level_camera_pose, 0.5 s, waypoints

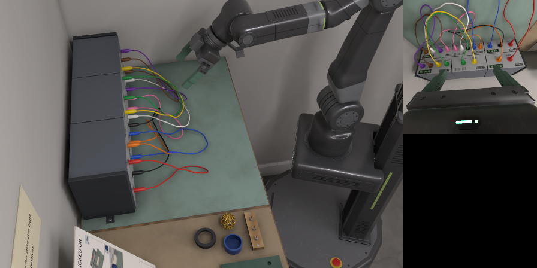R -58 868 970, -66 74 -11, 16 0 -99, 110. Base. Camera 1130, -1 77 64, 100 1 0
R485717492434574489516500401110 B500500500

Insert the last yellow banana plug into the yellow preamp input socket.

done
